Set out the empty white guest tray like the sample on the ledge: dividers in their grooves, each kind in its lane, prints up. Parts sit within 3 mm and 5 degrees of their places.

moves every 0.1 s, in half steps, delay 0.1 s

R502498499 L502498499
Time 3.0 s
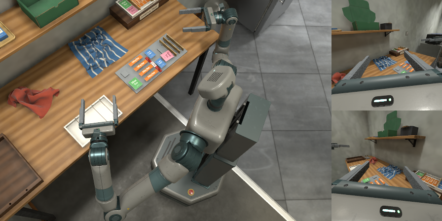C566 R544801508401507490491515598128e618880508 L448792385490507599599489511128e468858273

R502496499 L502496499
R502488499e500490500 L502488499e500492500
R502478499e499480498 L502478499e500480500
R503466498e499468498 L502466499e501468502
R503456498e499458498 L503456498e501458502
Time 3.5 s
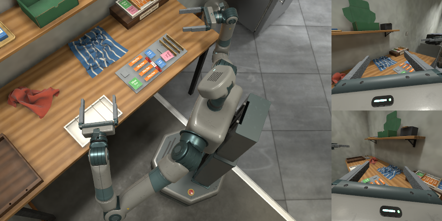C566 R544799508401507490491515598128e618877508 L448790386490507599599489511128e468855273

R503444498e500446503 L503444498e498448501
R502434499e501436509 L503434498e494438502
R502432499e501434509 L502432499e494436502
R502432499e500436507 L502434499e494436502
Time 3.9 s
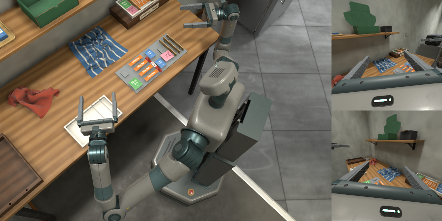C566 R545790508401507490491515598128e619868509 L448782385490507599599489511128e467846273

R502436499e500440503 L502438499e498440501
R502438499e500442500 L500438497e498442501
R502440499e500442500 L500440497e498442501
R502442499e499444498 L502442499e501444502
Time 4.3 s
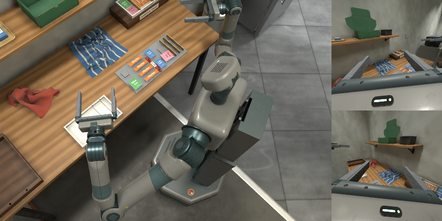C566 R544780508401507490491515598128e619858509 L448772386490508599599489511128e467836273

R503442498e499444498 L503442498e501444502
R503440498e500442500 L503440498e500442503
R503442498e499444498 L503440498e498444501
R502442499e499446498 L502442499e501444502
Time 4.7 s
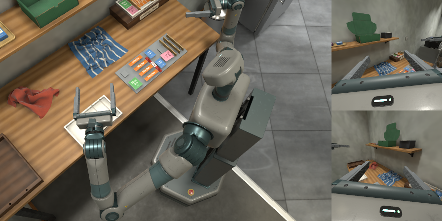C566 R545772508401507490491515598128e619851509 L448764385490508599599489511128e467830273

R502442499e499444498 L502442499e501444502
R502440499e500442500 L502440499e500442500
R500442497e499444498 L502442499e501444502
R503438498e498442501 L503438498e498442501
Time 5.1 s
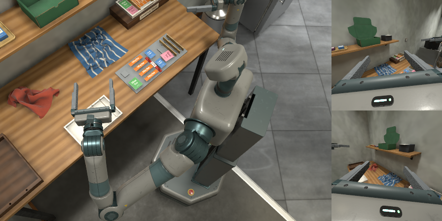C566 R544762508401507490491515598128e619840509 L448754386490507599599489511128e467818273

R503440498e498442501 L503440498e498442501
R503442498e499446498 L503442498e501446502
R502440499e500442500 L502440499e500444500
R502440499e499442498 L502440499e501444502
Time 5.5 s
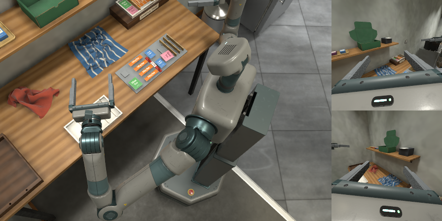C566 R545753508401507490491515598128e619831509 L448745386490507599599489511128e467809273

R502440499e499442498 L502440499e501442502
R502438499e499442498 L500438497e500442500
R503440498e499442498 L502440496e501442502
R503446498e498448494 L503446498e504448499
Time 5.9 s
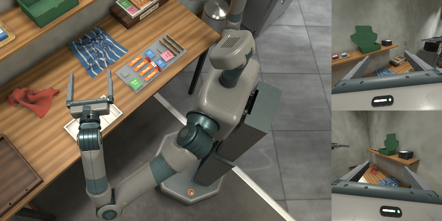C566 R544745508401507490491515598128e619824509 L448736386490507599599489511128e467802273

R503456498e496458491 L503458498e507456500
R500468497e496470491 L502470499e506470501
L502480499
hold
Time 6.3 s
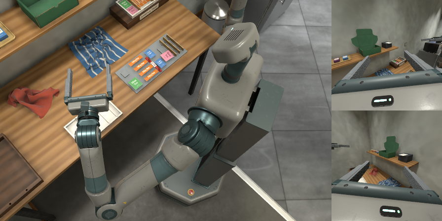C566 R545737508401507490491515598128e618816508 L448729385490508599599489511128e468794273

hold
R503496498
hold
hold
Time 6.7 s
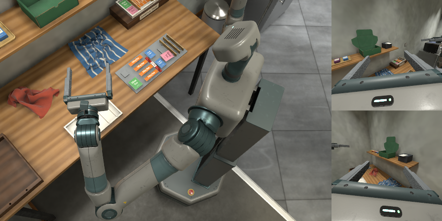C566 R544737508401507490491515598128e618816507 L448728386490507599599489511128e468794273

B499502503
B496508513
B491517527
B486526542
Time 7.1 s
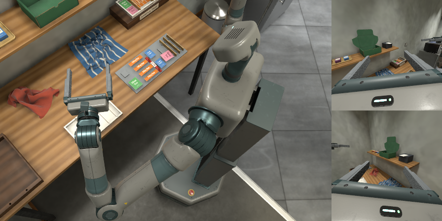C566 R541737506401507487488515598128e613816505 L448728381487508599598489514128e472794265

B482533554
B479538564
B477542570
B476543572
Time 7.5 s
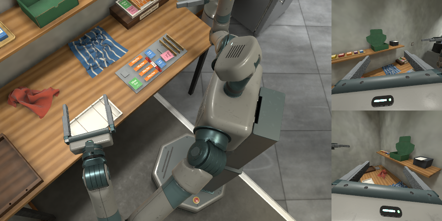C566 R523736482404507473474515595128e596815495 L449728345473507596596489527128e488794237

B476541570
B478538564
B482533556
B486526545
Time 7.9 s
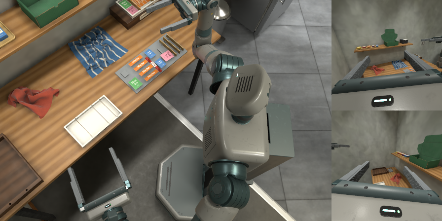C566 R504736445412507454455514588128e573816473 L460728296454507589588489547128e520794199

B490518531
B495509515
hold
hold
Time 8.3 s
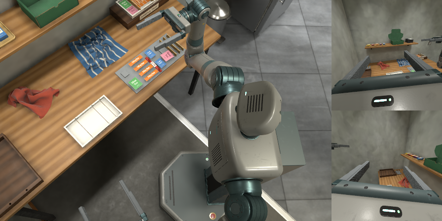C566 R498736426417507445447514583128e564816461 L469728273445507584583489555128e537793184

hold
hold
hold
hold
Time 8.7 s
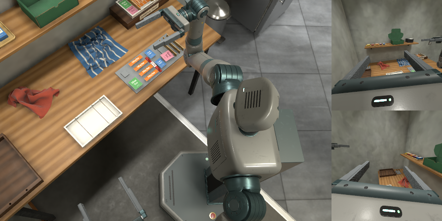C566 R498737428417507445447515583128e564816462 L468728276446508584583489555128e537794184

hold
hold
R498476504505492494500
R494450502511486487500
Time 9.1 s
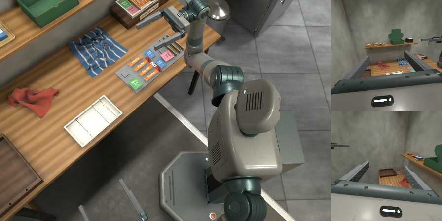C566 R498736428417507445447515583128e564816462 L468728275446507584583489555128e537794184

R489422498519478479500
R483406490523474474500
R470400479525474470500
R455404468525474467500
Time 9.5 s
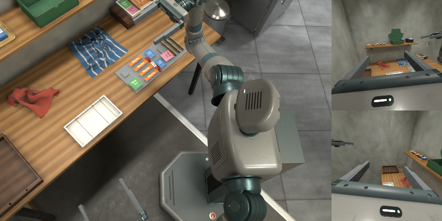C566 R496725427426522437438513577128e563788481 L468728275446507584583489555128e537794184

R430426454523476471500
R409452445518480474500
R389490445511484485500
R381524451504488492500
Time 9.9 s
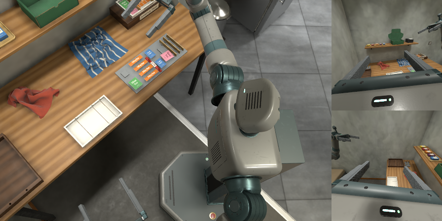C566 R486714422439540432431515571128e565759490 L468728275445507583583489555128e537794184

R379558459498492501500
R383578468494496509500
R390596478491500514500
R399606484491504519500
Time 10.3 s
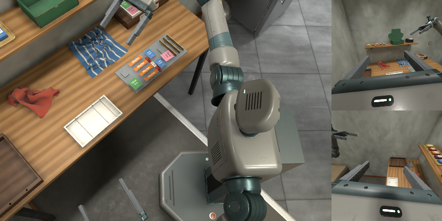C566 R465722414444542429427515566128e569737492 L468728275445507584583489555128e537794184

R410614488490506520500
R418620492489510523500
R429626497490514524500
R438632503489520525500
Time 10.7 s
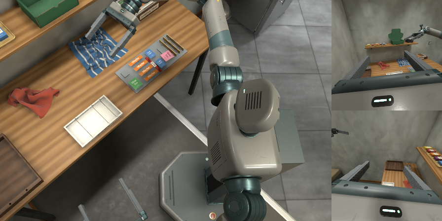C566 R450740412438533428427512568128e568739492 L468728275446508584583489555128e537793184

R448636510490524527500
R458638518492528526500
R472638525492534523500
R482638533494540522500
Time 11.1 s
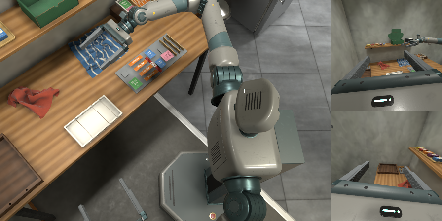C566 R442759414428521434434506575128e568750492 L468728275446508584583489555128e537793184

R494632539494544519500e506498501
R506626545496548515460e497496500
R515620555500552510460
R521618564501554504460
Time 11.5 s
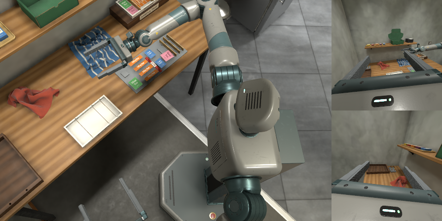C566 R439780419413510451451503587124e570755492 L468728275446508584583489555128e537793184

R529616568502554499475
R535612566501552494500
R542608566501552492500
R547604562502552489500
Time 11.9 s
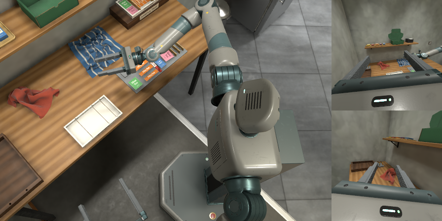C566 R443801430402509481481503598068e572764490 L468728275446507584583489555128e537793184

R552602561501552484500
R557600558499550481500
R561598554498548480500
R565596552498546477500
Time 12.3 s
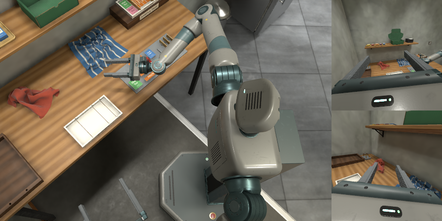C566 R450817440402517508509503600068e575775487 L468728275446507584583489555128e537793184

R568594547496546474500
R572592542495544472500
R575592535492544471500
R575590529491542470500
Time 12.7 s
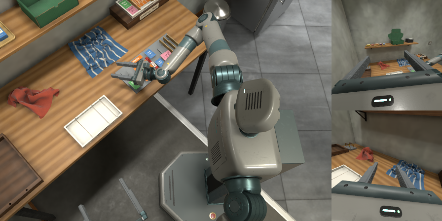C566 R461832447410530531533502594068e577785484 L468728275446507584583489555128e537793184

R577586521488540469500
R577584514484538467500
R575580505482536468500
R570576499481536467500
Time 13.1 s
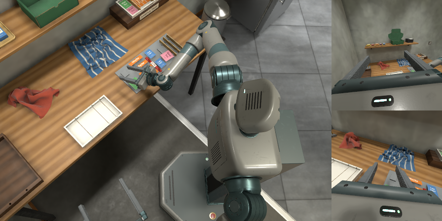C566 R472846451425547546553501585068e578793480 L468728275446507584583489555128e537793184

R563566492481532470500
R552556487481526474500
R541542488483520480500
R532530489487516485500
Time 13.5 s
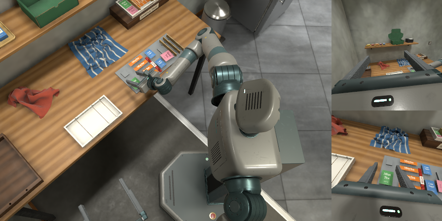C566 R481856450440561552565500576068e578799476 L468728275446507584583489555128e537793184

R520518493
hold
hold
hold
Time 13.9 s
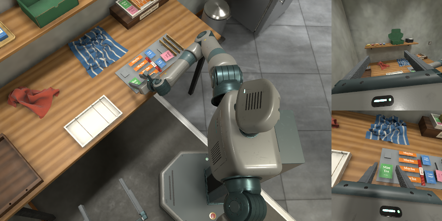C566 R485860449448568552570500571068e578801475 L468728275446507584583489555128e537793184

hold
hold
hold
R503496500
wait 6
R499520506
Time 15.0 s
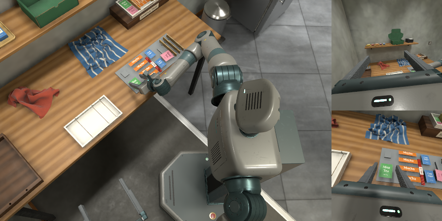C566 R485860449448568552571500571068e578801475 L468728275446507584583489555128e537794184

R495540511499502498500
R494552512
R494546512
R496532508
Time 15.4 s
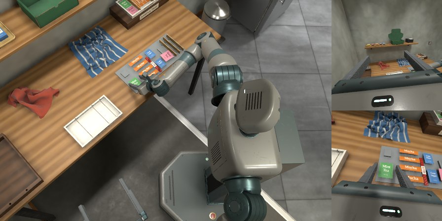C566 R484866450449569552571500570068e578803473 L468728275446507584583489555128e537793184

R500516503
hold
R502500499500500500497
hold
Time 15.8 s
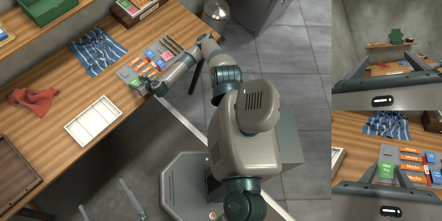C566 R483869451449569552571500570068e578804473 L468728275446507584583489555128e537793184

hold
R502498499501500502497
hold
R503498500498500501497
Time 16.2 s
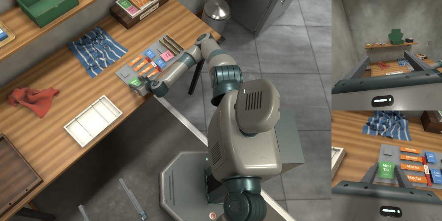C566 R483869451449568552571500570062e578804473 L468728275446507584583489555128e537793184

hold
R501498502500500500497
hold
hold
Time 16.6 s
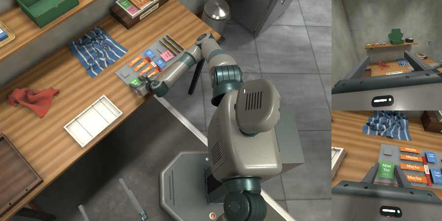C566 R483869451449569552571500570058e578804473 L468728275446507584583489555128e537793184

R502498499
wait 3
R499474498
R494450492501500502500
R474426474502498503500
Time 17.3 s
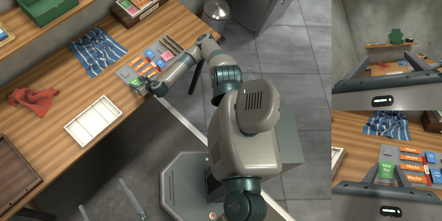C566 R483867451449568552571500570058e578803473 L468728275446507584583489555128e537793184

R452420453505500506500
R429424433509500509500
R416434418510500510500
R407448409510500510500
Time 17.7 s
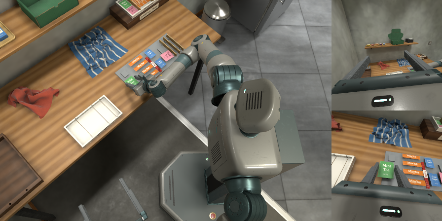C566 R475855443447565554571500570058e568810467 L468728275446507584583489555128e537793184

R403458407510500510500
R399466405509500509500
R398474403507498507500
R397480402
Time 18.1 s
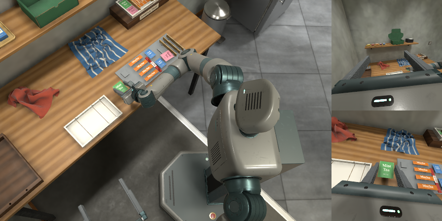C566 R460849429444560557571500570058e551821452 L468728275446508584583489555128e537793184

R397486402502498503500
R397492402
R398498403
R398504403496498498500
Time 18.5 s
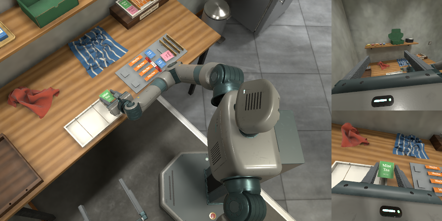C566 R445848415443558558571500571058e538825439 L468728275445507584583489555128e537793184

R398508403495498496500
R398514406493498493500
R398522406490498493500e419492388
R402532408490498493500
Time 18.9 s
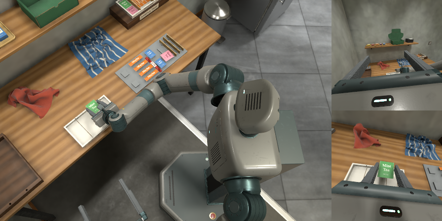C566 R427849398444561557571499571058e520825418 L468728275445507584583489555128e537793184

R408540413489498491500
R422548426490498493500
R437554440491498494500
R458556459
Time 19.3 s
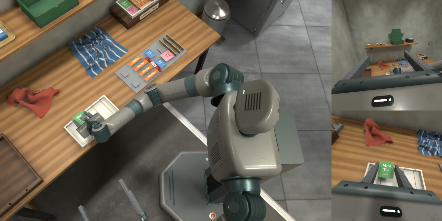C566 R412856385447566553571499571058e511822403 L468728275445507584583489555128e537793184

R475550476496500498500
R489534491
hold
R501506502
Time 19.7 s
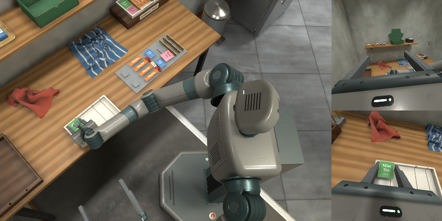C566 R408863380448568552571500571058e509822398 L468728275446507584583489555128e537793184

hold
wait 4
R502498503
hold
hold
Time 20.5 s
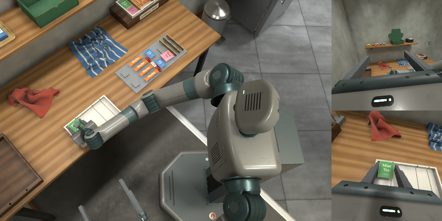C566 R407864380448568552571500571058e510822398 L468728275446507584583489555128e537793184

R502498503
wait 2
R503506508499498498500
R503516510
R501524512
R501528509498498501500
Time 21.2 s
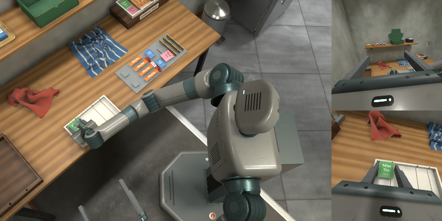C566 R407866381448569551570500571058e510822399 L468728275446507584583489555128e537793184

R501528504
R502526503
R501518502
R503510500500500500504
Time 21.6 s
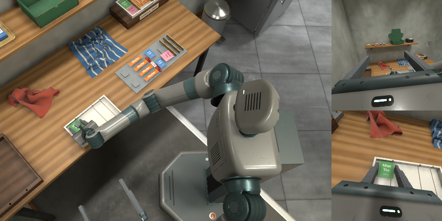C566 R407870382448569551570500572058e511823399 L468728275446507584583489555128e537793184

hold
hold
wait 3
R509482509
R517470517
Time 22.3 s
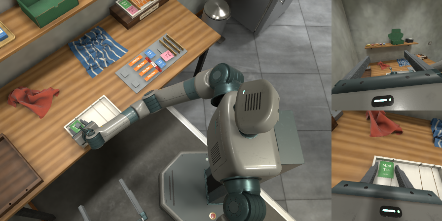C566 R407871382448569551570500572062e511823399 L468728275446507584583489555128e537793184

R538470539
R559482561500502500500
R570494573
R569500571
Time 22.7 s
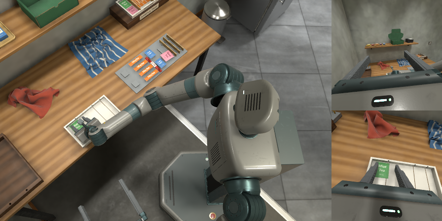C566 R413867388448569551570500572062e517826408 L468728275446507584583489555128e537793184

R550514553
R529526531
R512524513
R504516502
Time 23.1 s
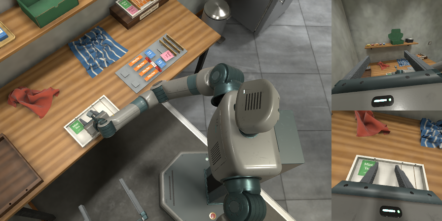C566 R420869395448569551570500571062e522827415 L468728275446507584583489555128e537793184

R496504495
R491500487
R486498483
R483498483
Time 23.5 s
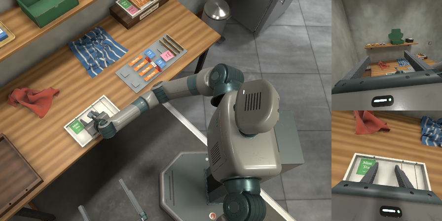C566 R420871395448568551570500571062e522828414 L468728275446507584583489555128e537793184

R486498488
hold
hold
hold
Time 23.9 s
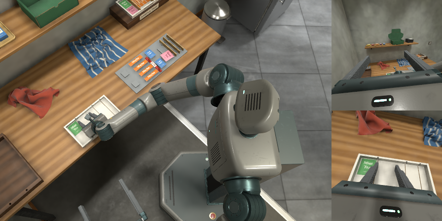C566 R418871392448568551570500571062e520827411 L468728275446507584583489555128e537793184

hold
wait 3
R503478500
R505458504
R516434516
